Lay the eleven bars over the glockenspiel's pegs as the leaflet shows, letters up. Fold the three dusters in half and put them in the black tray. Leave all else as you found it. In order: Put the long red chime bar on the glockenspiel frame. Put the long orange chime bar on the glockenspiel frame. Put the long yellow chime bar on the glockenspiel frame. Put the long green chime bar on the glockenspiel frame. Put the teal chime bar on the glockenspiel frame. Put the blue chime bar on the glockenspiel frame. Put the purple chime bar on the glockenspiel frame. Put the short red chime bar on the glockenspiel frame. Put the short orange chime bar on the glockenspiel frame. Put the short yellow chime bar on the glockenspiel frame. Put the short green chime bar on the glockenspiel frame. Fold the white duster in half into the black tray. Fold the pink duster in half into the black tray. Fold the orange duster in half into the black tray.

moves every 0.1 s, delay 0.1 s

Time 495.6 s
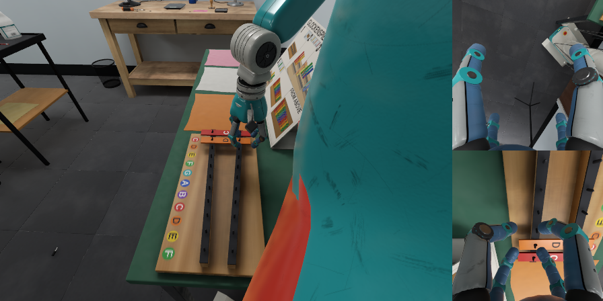C545 R515582339499600500433500574041t500473623i527500623m500527623r473500623e564475358 L376478220501600500549500587126t500573623i573500623m500427623r427500623e396447154 E440545

R544499485
R544499486
R544500487
R545501489
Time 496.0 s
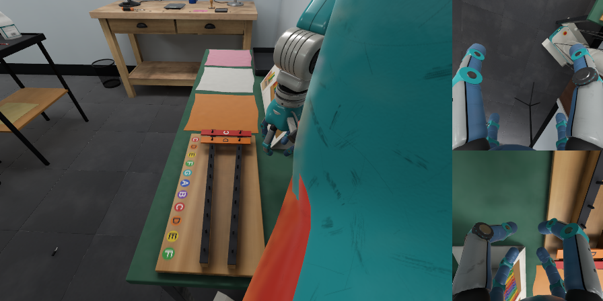C545 R532583334500600500433500575041t500473623i528500623m500527623r473500623e571471356 L376478220501600500549500587126t500573623i573500623m500427623r427500623e396447154 E440545

R545502491
R545502493
R545503495
R546505497500500499500
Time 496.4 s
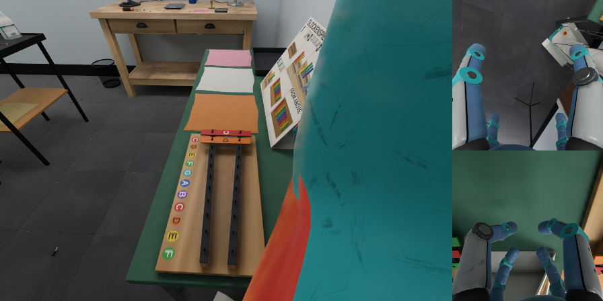C545 R553584330499600500433500575041t500473623i528500623m500527623r473500623e581465352 L376478220501600500549500587126t500573623i573500623m500427623r427500623e396447154 E440545

R545505499
R545505501
R545505504
R544505508
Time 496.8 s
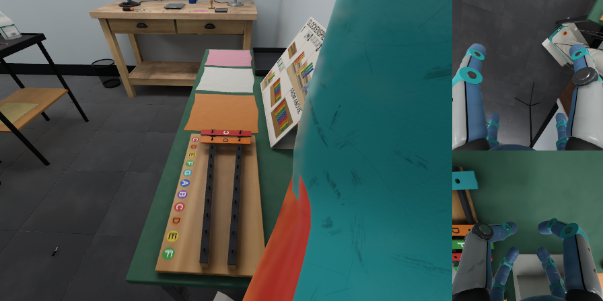C545 R571586329500600500433500575041t500473623i528500623m500527623r473500623e585464350 L376478220501600500549500587126t500573623i573500623m500427623r427500623e396447154 E440545

R542505514
R538504522
R530503530
R522500536
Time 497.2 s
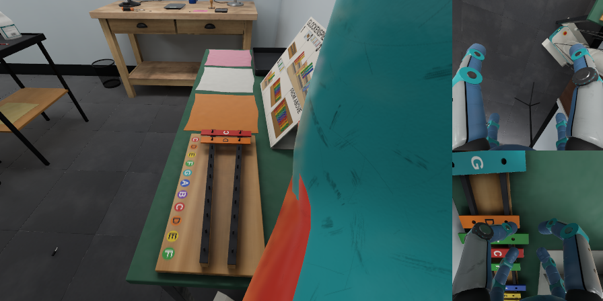C545 R589589336500600500434500575041t500473623i528500623m500527623r473500623e589463347 L376478220501600500549500587126t500573623i573500623m500427623r427500623e396447154 E440545

R515498541
R510495544500499500500
R507491544
R506488543e505498496
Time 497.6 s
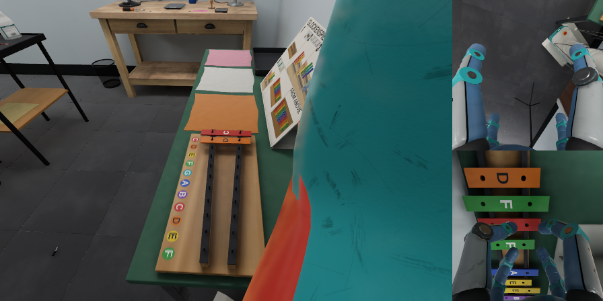C545 R596589353500600500433501575041t500473623i528500623m500527623r473500623e591462346 L376478220501600500549500587126t500573623i573500623m500427623r427500623e396447154 E440545

R505484542e503496497
R505481541e497497502
R503480542e496499503
R503482542
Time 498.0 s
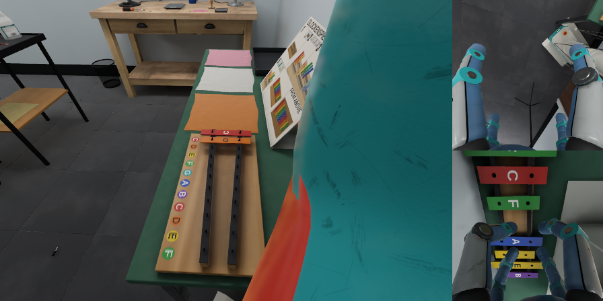C545 R599582371501600500433501574041t500473623i528500623m500527623r473500623e591461345 L376478220501600500549500587126t500573623i573500623m500427623r427500623e396447154 E440545

R505485543
R505488542
R505492536
R504494528500501500500
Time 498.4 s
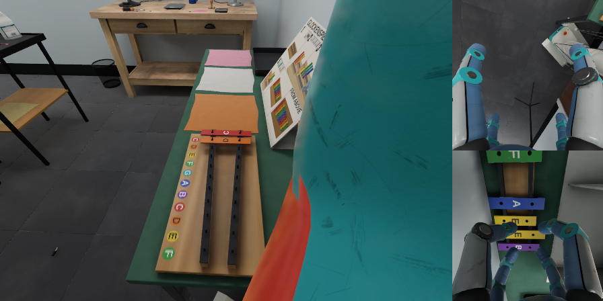C545 R601576392500600499433501574041t500473623i528500623m500527623r473500623e590468346 L376478220501600500549500587126t500573623i573500623m500427623r427500623e396447154 E440545

R502496521
R502497514
R501499506501500500500
R501499501
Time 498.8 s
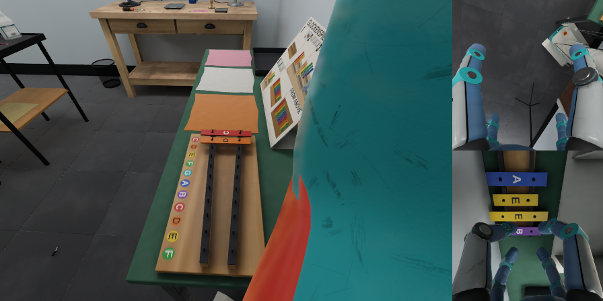C545 R601575400500600499434501575041t500473623i528500623m500527623r473500623e589473347 L376478220501600500549500587126t500573623i573500623m500427623r427500623e396447154 E440545

hold
hold
hold
hold
R500499501
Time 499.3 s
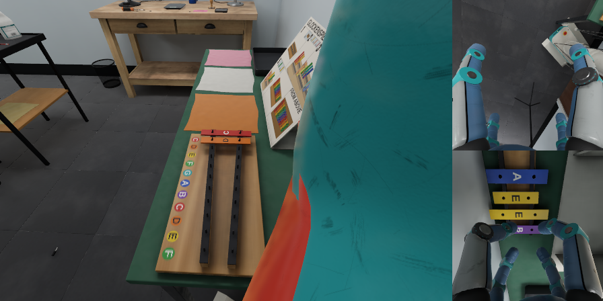C545 R602575400500600500434500575041t500473623i528500623m500527623r473500623e589473347 L376478220501600500549500587126t500573623i573500623m500427623r427500623e396447154 E440545

hold
hold
hold
R500502500e500504500 L501502500e500505500
R500509500e498511501 L501509500e499515501
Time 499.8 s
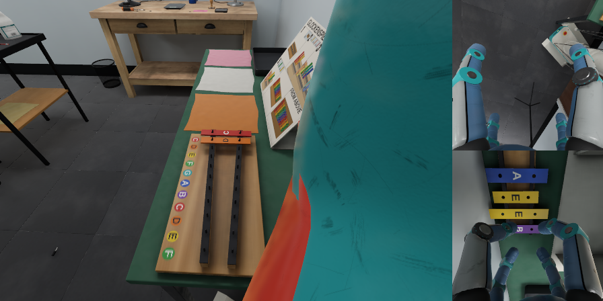C545 R601575401500600500434500575041t500473623i528500623m500527623r473500623e589473347 L376478220501600500549500587126t500573623i573500623m500427623r427500623e396447154 E440545

R501518499e497518502 L500518499e498522501
R501522500e497523502 L500522499e499524500
R500523500e498524501 L500523500e499525500
R501519499e498520501 L501519500e500524500
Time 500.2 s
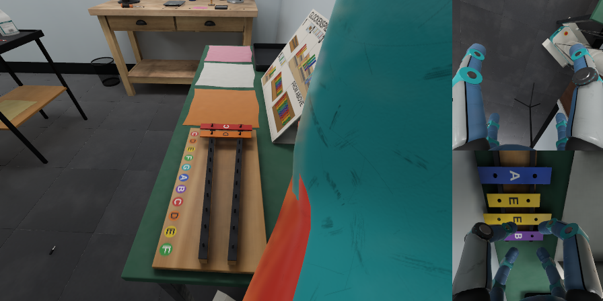C545 R601577401500600500434500575041t500473623i528500623m500527623r473500623e588473348 L376480219501600500549500587126t500573623i573500623m500427623r427500623e395448154 E440545

R501518500e498519501 L501518500e499522501
R500516500e498517501 L501516500e500519501
R500517499e499517501 L501516500e500520501
R501513500e499514501 L501513499e500521502
